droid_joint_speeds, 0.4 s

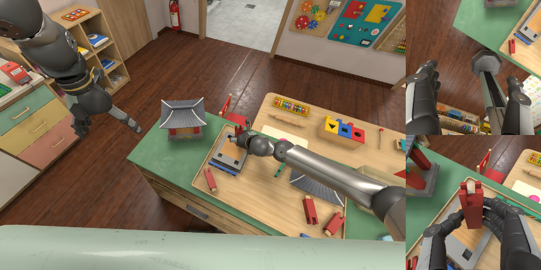R joints 32 42 -66 97 -13 -46 165, 607 -159 119, 66 14 -74, 20 -98 -1, 26, tips 0 -22 144, 23 22 146, 0 22 146, -23 22 146. L joints -28 133 38 132 -64 27 -107, 404 269 443, 0 0 -100, 0 -100 0, 126, tips 0 76 145, 23 -74 147, 0 -74 147, -23 -74 147. Torso joints 876. Base. Head 2 55. Camera 126 2 831, 56 2 -83, 4 -100 0

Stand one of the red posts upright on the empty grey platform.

[0.12, -0.58, -0.75, -0.47, 2.15, -0.39, -0.72, 0.91, 0.000, 0.000, 0.000, 0.000, 0.000, 0.000, 0.000, 0.000, 0.000, 0.000, 0.000, 0.000, 0.00, 0.00, 0.00, 0.00, 0.00, 0.00, 0.00, 0.00, 0.000, 0.000, 0.000, 0.000, 0.000, 0.000, 0.000, 0.000, 0.000, 0.000, 0.000, 0.000, -0.001, 0.000, 0.000, 0.000, 0.00, 0.00]
